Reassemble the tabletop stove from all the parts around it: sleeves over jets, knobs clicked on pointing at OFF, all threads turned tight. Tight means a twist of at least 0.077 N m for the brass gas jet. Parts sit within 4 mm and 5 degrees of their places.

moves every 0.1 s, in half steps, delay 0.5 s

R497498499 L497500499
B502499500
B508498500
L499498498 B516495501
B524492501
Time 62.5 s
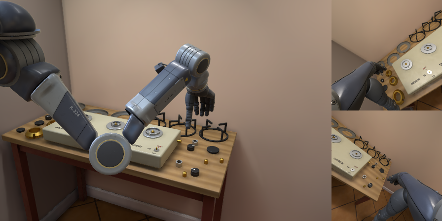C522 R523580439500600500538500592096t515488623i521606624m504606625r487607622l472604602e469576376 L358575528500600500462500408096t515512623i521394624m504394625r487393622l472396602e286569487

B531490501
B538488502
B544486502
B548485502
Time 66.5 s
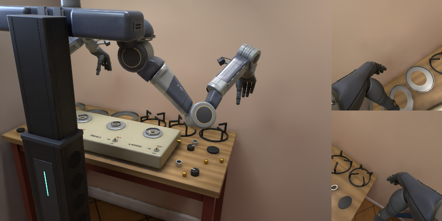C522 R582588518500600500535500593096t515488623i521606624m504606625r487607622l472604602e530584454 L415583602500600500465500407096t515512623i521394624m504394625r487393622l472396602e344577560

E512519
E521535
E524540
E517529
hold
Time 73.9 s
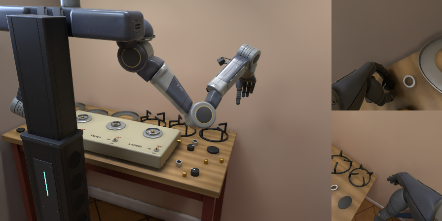C522 R582588518500600500535500593096t515488623i521606624m504606625r487607622l472604602e530584454 L331653597500600501598501481043t515482624i524424625m506424626r490460566l478461560e347605513

L497504499
L497504499m500500499
L499506498
hold
Lt500501500
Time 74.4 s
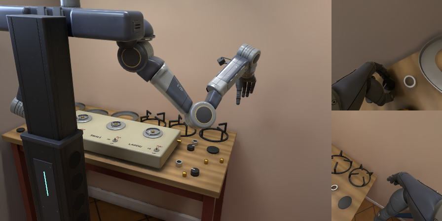C522 R582588518500600500535500593096t515488623i521606624m504606625r487607622l472604602e530584454 L331653597500600501598501481043t515482624i524424625m506424626r490460566l478461560e347605513

hold
Lt500502501
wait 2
L499484498
L499460498
L498448501
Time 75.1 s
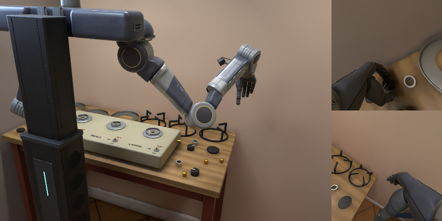C522 R582589518500600500535500593096t515488623i521606624m504606625r487607622l472604602e530584454 L331653597500600501598500482043t515482624i523424625m506424625r490460566l478461560e347605513

L498454501t500499500
L497472499
hold
hold
hold
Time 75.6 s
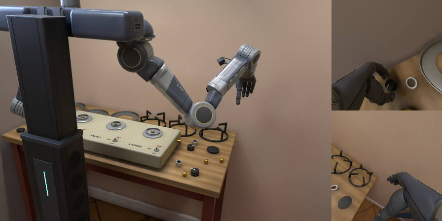C522 R582588518500600500535500593096t515488623i521606624m504606625r487607622l472604602e530584454 L331649597500600501598500481044t515483625i523424625m506424625r490460566l478461560e347605513

L499510498
L499520498499502498500e497500499
L499524498
L499524498
L499524498
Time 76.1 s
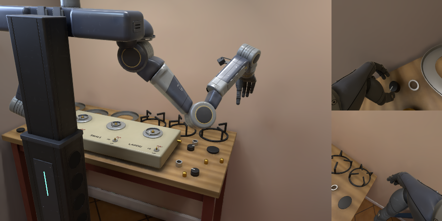C522 R582588518500600500535500593096t515488623i521606624m504606625r487607622l472604602e530584454 L331643597500600501598501481044t515483625i523424625m506424625r490460566l478461560e346604514

L499524498
L499520498
L499514498
L499508498
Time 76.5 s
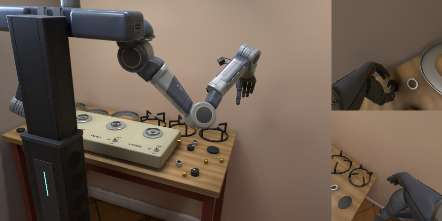C522 R582588518500600500535500593096t515488623i521606624m504606625r487607622l472604602e530584454 L331646597500600500598500481044t515483625i523424625m506424625r490460566l478461560e345604514

hold
hold
hold
Lt500494499i500504500m500504500
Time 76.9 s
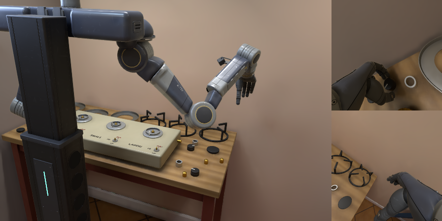C522 R582588518500600500535500593096t515488623i521606624m504606625r487607622l472604602e530584454 L331652597500600500598500481044t515483625i523424625m506424625r490460566l478461560e347605513

hold
Lt500495500m500504501
Lt500497500i500504500m500504500
Lt500497500i500504500m500504500
Lt500496500i500504500m500505500
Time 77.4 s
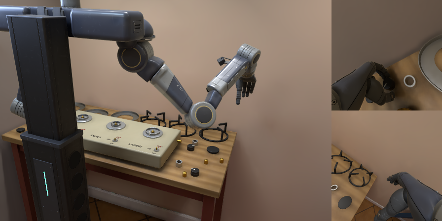C522 R582588518500600500535500593096t515488623i521606624m504606625r487607622l472604602e530584454 L331653597500600500598500481044t515483625i523424625m506424625r490460566l478461560e347605513

Lt500501500i500499500m500502500
Lt500494499i500502500m500502499r500500499l501500499
L497500499t501487497i499505499m500504498r500500497l501500497
Lt501484497i499507499m500506498
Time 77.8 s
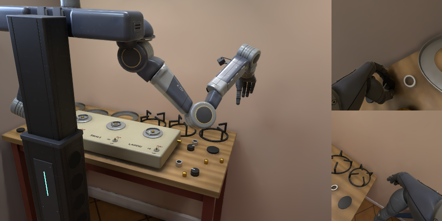C522 R582588518500600500535500593096t515488623i521606624m504606625r487607622l472604602e530584454 L331653597500600500598500481033t515477624i524429625m506429625r490460566l478461560e347605513

L500488500500504500500t501489498i499505499m500505499r500500497
L502468499500512500500t501489497i500507498m500507498r500500497l501500497
L510458503500522500500r500500497e488496492
L522460507500530500500t501488497r500500497
L531466509500536500500t501487497i499506499r500500497l500500498
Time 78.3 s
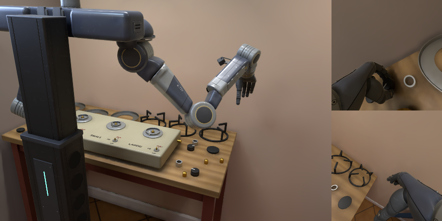C522 R582588518500600500535500593096t515488623i521606624m504606625r487607622l472604602e530584454 L331653597500600500598500481030t515475624i524430625m506431625r490460565l479461558e347605513

L537474512500538500500t501486497l500500498
L540480515500538500500r500499497l500500498
L542482516500538500500l500499498e487494501
L542484514500538500500e485492501
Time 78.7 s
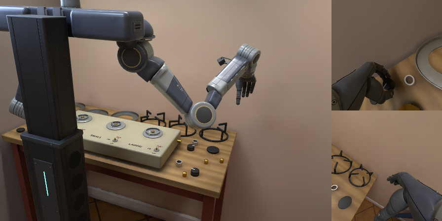C522 R582588518500600500535500593096t515488623i521606624m504606625r487607622l472604602e530584454 L333646598500600500595500469029t515475624i524431625m506431625r491460561l479461555e346605512

L544488513500538500500e487494501
L544488513499538498500r499499499l500499499e488494502
L545488511501536497500e486494503
L546488508502536499500
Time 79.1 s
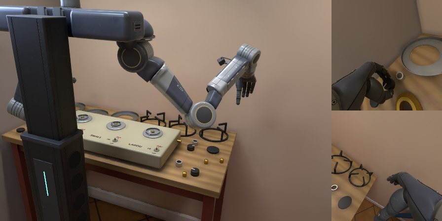C522 R582588518500600500535500593096t515488623i521606624m504606625r487607622l472604602e530584454 L341641601500600500583500444029t515475624i524431625m506431625r491460558l479461553e346605510

L546488504500538500500r500498499l500499500
L544486498500538500500
L544486492500536500500
L544486487499536498500
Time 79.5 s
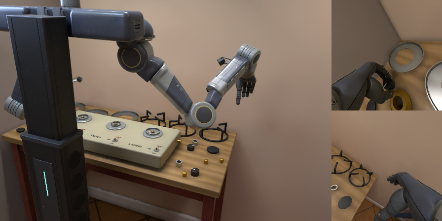C522 R582588518500600500535500593096t515488623i521606624m504606625r487607622l472604602e530584454 L351638604500600499563500423029t515475624i524431625m506431625r490459557l479459551e343603510

L543486484499538498500e478486493
L542486480502538499500e475484490
L538486475502538499500t501486497i499507499m500507498
L536488471499536498500
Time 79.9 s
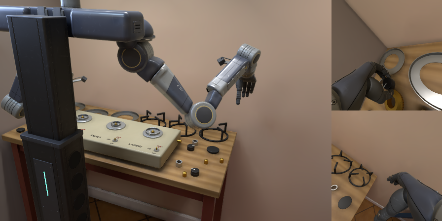C522 R582588518500600500535500593096t515488623i521606624m504606625r487607622l472604602e530584454 L361635605499600500539500408029t515475624i524431625m506431625r490457556l478458551e340602510

L535488468499536498500t502485496i498508498e467476493
L532486466500538500500e446458504
L530486465500538500500e430438514
L531488463499538498500t502483496m500508497e428426523
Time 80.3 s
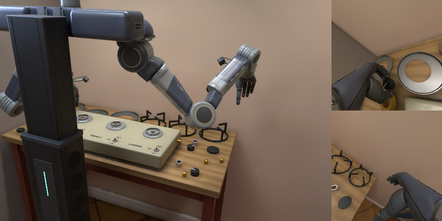C522 R582588518500600500535500594096t515488623i521606624m504606625r487607622l472604602e530584454 L370633602499600500515500401029t515475624i524431625m506431625r490457556l478458551e336599509

L528488461499538498500e433420528
L527488460500536500500t501484496e441416531
L527488458500536500500i499509498e456426525
L524490457499538498500e469444514
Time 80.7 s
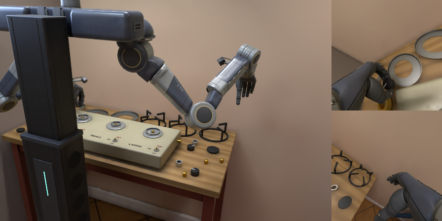C522 R582588518500600500535500593096t515488623i521606624m504606625r487607622l472604602e530584454 L378630595499600500487500401029t516475624i524431625m506431625r490457556l478458551e328594507

L522488457499538498500
L520488456500538500500
L517490455500538500500
L517490455499536498500
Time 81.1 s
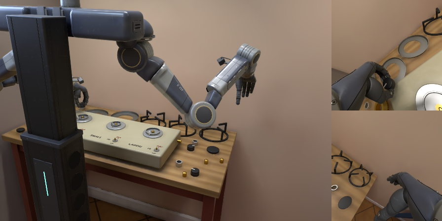C522 R582588518500600500535500593096t515488623i521606624m504606625r487607622l472604602e530584454 L385627586499600500457500410029t516475624i523431625m506431625r490457556l478458551e313577513

L515490454499536498500
L512492453500538500500
L511492451500538500500
L509492451500538500500
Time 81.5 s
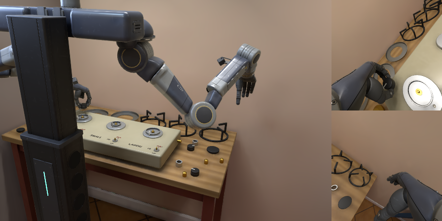C522 R582588518500600500535500593096t515488623i521606624m504606625r487607622l472604602e530584454 L390625577499600500433500426029t516475624i524431625m506431625r490457556l478458551e307565515

L507492450498538501500
L505492451498536501500
L505492451499536498500
L507494450499538498500
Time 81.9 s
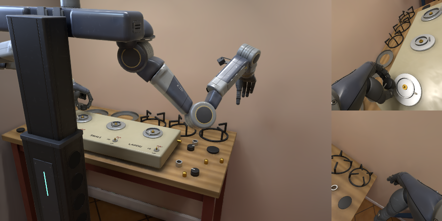C522 R582588518500600500535500593096t515488623i521606624m504606625r487607622l472604602e530584454 L394623567500600501415500448029t516475624i524431625m506431625r490457556l478458551e304554518

L497500499500500500500
hold
L497500499
hold
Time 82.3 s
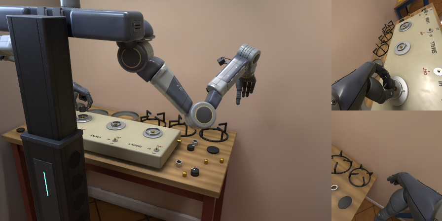C522 R582588518500600500535500593096t515488623i521606624m504606625r487607622l472604602e530584454 L395621556499600500404499473029t516475624i524431625m506431625r490457556l478458551e303542524

hold
L499500498500500500500
Le499514492
L497500499e499520487
Le498522484
hold
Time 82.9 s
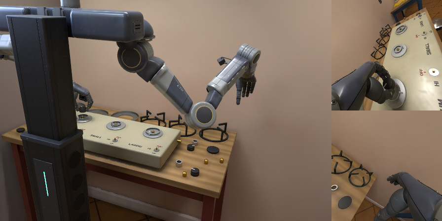C522 R582588518500600500535500593096t515488623i521606624m504606625r487607622l472604602e530584454 L396621555500600500403500476029t516475624i524431625m506431625r490457556l478458551e303541524

hold
hold
hold
L500500483500510500500
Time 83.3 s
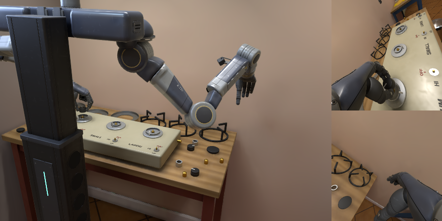C522 R582589518500600500535500593096t515488623i521606624m504606625r487607622l472604602e530584454 L396621555500600500403500476029t516475624i524431625m506431625r490457556l478458551e303543523

L502500465500522500500
L503498458500530500500
L503498458500534500500
L504498460500536500500
L502500461500538500500
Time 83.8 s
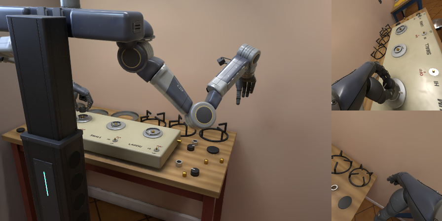C522 R582588518500600500535500593096t515488623i521606624m504606625r487607622l472604602e530584454 L396621555500600500403500476029t516475624i524431625m506431625r490457556l478458551e303545522

L502500461500538500500
L502500461499536498500
L504500460499536498500
L504500460500536500500
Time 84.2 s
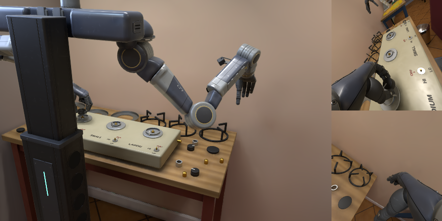C522 R582588518500600500535500593096t515488623i521606624m504606625r487607622l472604602e530584454 L397621548500600500400500492029t516475624i524431625m506431625r490457556l478458551e303542524

L502498461500536500500e516498537
L502498461498536501500
L501500459498538501500
L504500460500536500500
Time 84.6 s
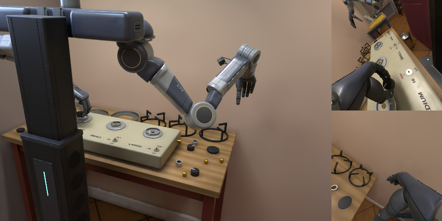C522 R582588518500600500535500593096t515488623i521606624m504606625r487607622l472604602e530584454 L398621540500600500402500521029t516475624i524431625m506431625r490457556l478458551e304541528

L504498460500530500500
L503498463500524500500t500484496
L500500477500514500500
hold
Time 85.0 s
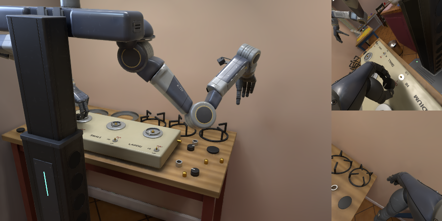C522 R582588518500600500535500593096t515488623i521606624m504606625r487607622l472604602e530584454 L399621531500600499413500549029t516475624i524431625m506431625r490457556l478458551e307541535

hold
hold
L499502498
L499506498
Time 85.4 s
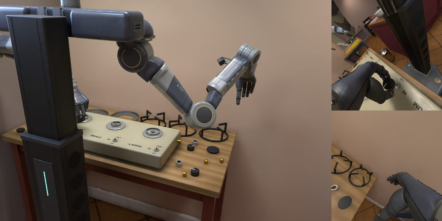C522 R582588518500600500535500593096t515488623i521606624m504606625r487607622l472604602e530584454 L400621522500600499427500568029t516475624i524431625m506431625r490457556l478458551e311543542

L499510498
L499512498
L499512498
L497510499
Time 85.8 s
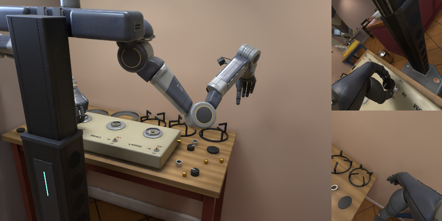C522 R582588518500600500535500593096t515488623i521606624m504606625r487607622l472604602e530584454 L399621521500600499428500570029t515475624i524431625m506431625r490457556l478458551e311544543

L497510499
L499510498
L499512498
L497512499
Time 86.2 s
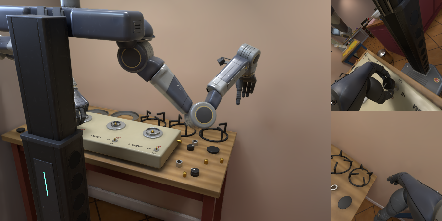C522 R582588518500600500535500593096t515488623i521606624m504606625r487607622l472604602e530584454 L400624521500600499428500570029t515475624i524431625m506431625r490457556l478458551e311545543

L497510499
L499510498t502484496
L499510498
L498510501
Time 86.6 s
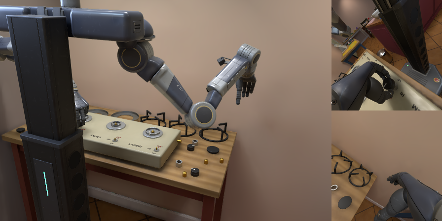C522 R582588518500600500535500593096t515488623i521606624m504606625r487607622l472604602e530584454 L400626521500600499428500570029t515475624i524431625m506431625r490457556l478458551e312546543

L498512501
L499512498
L499510498
L497510499
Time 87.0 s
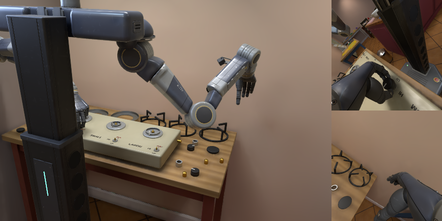C522 R582588518500600500535500593096t515488623i521606624m504606625r487607622l472604602e530584454 L400629521500600499428500570029t515475624i524431625m506431625r490457556l478458551e312548543

L497510499
L499510498
L499506498
hold
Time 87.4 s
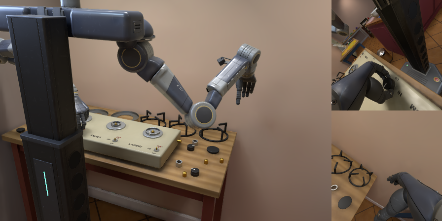C522 R582588518500600500535500593096t515488623i521606624m504606625r487607622l472604602e530584454 L400631521500600499428500570029t515475624i524431625m506431625r490457556l478458551e313550544

L497500499
hold
hold
hold
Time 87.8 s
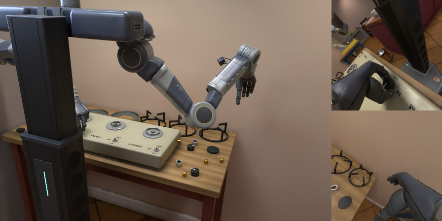C522 R582588518500600500535500593096t515488623i521606624m504606625r487607622l472604602e530584454 L400633521500600499428500570029t515475624i524431625m506432625r490457556l478458551e313551544

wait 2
Lt501491498i500505499m500504499
Lt500499500i500501500m500501500
Lt500501500i500499500m500499500
Lt500502500i499497500m500497500
Lt500503500i500496500m500496500
Lt500507500i500493500m500493500r500501502l500501501
Lt500506500i500495500r500502504l501502503
Lr500501503l501503504
Lt500501500m500499500r500501506l501501505
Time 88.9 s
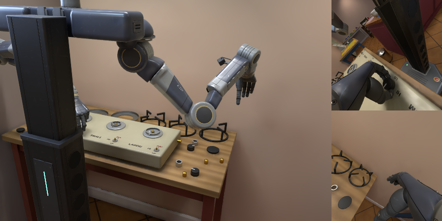C522 R582588518500600500535500593096t515488623i521606624m504606625r487607622l472604602e530584454 L400633521500600499428500570032t515477624i524430625m506430625r490457556l478458551e313551544

Lr500501505
L499494498r500500504l500500502
L499482498r500500502l500500502
L499472498r500500502
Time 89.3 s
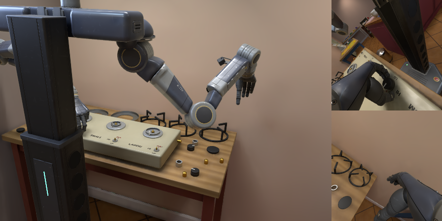C522 R582588518500600500535500593096t515488623i521606624m504606625r487607622l472604602e530584454 L400633521500600499428500570044t515483624i524424625m506424625r490459558l478460553e313551544

L499468498l500500502
L497476499
L497488499r500500501
hold
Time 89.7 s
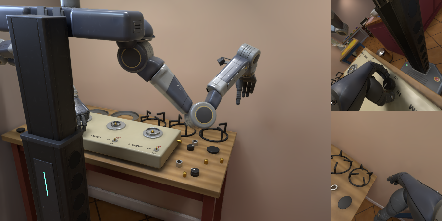C522 R582588518500600500535500593096t515488623i521606624m504606625r487607622l472604602e530584454 L400632521500600499428500570045t515483624i524423625m506423625r490459564l479460557e313551544

hold
L510500492
L518500485
L521500481
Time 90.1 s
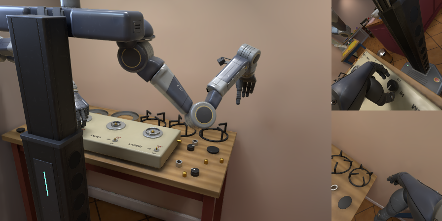C522 R582588518500600500535500593096t515488623i521606624m504606625r487607622l472604602e530584454 L400627521500600499428500570045t515483624i524423625m506423625r490459565l478461559e312548543

L521502481
L519504482
L518504485
L509502490
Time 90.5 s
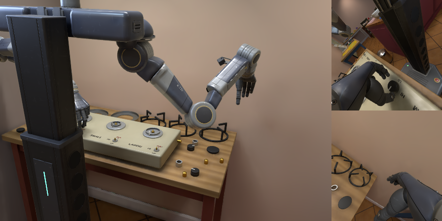C522 R582588518500600500535500593096t515488623i521606624m504606625r487607622l472604602e530584454 L400626521500600499428500570045t515483624i524423625m506423625r490459566l478461559e312548544

hold
hold
hold
L497502499
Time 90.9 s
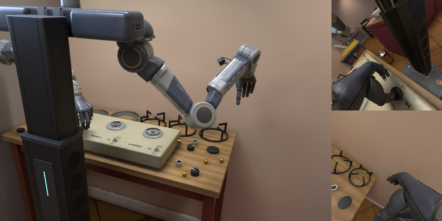C522 R582588518500600500535500593096t515488623i521606624m504606625r487607622l472604602e530584454 L406627517500600499428500570045t515483624i524423625m506423625r490459566l478461559e316553548

L497506499
L500510500
L500512500
L498516501
L496520501
